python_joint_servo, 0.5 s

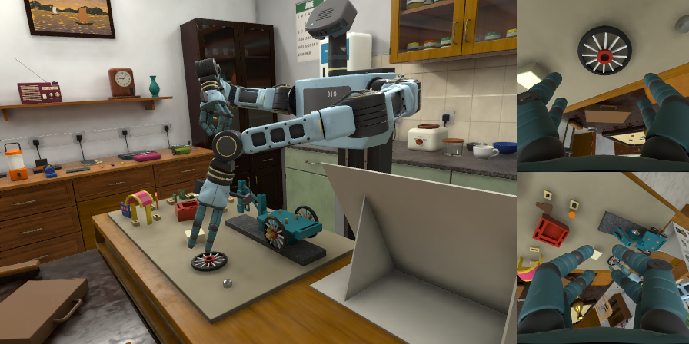R joints 105 76 -82 122 -65 84 117, 405 -212 292, 13 40 -91, -40 86 32, 21, tips 18 -19 131, 19 19 131, -19 19 131, -19 -19 131. L joints 85 19 -97 63 -94 60 101, 640 66 89, 29 -20 -93, 57 82 0, 98, tips 19 57 131, 19 -57 131, -19 -57 131, -19 57 131. Torso joints 711. Base. Camera 979 729 404, -60 -77 -23, -78 62 -6
right.servo_j([1.838, 1.327, -1.439, 2.123, -1.134, 1.466, 2.038])
right.gripper.move(0.021)
right.move_thumb(0.018, -0.019, 0.131)
right.move_index(0.019, 0.019, 0.131)
right.move_middle(-0.019, 0.019, 0.131)
right.move_ring(-0.019, -0.019, 0.131)
left.servo_j([1.492, 0.335, -1.686, 1.097, -1.642, 1.049, 1.759])
left.gripper.move(0.098)
left.move_thumb(0.019, 0.057, 0.131)
left.move_index(0.019, -0.057, 0.131)
left.move_middle(-0.019, -0.057, 0.131)
left.move_ring(-0.019, 0.057, 0.131)
torso.move(0.711)
base.move(0.000, 0.000, 0.000)

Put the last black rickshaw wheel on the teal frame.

right.servo_j([1.751, 1.374, -1.461, 2.063, -1.056, 1.210, 2.521])
left.servo_j([1.398, 0.344, -1.598, 0.988, -1.499, 1.023, 1.172])
left.gripper.move(0.099)
left.move_index(0.019, -0.058, 0.131)
left.move_middle(-0.019, -0.058, 0.131)
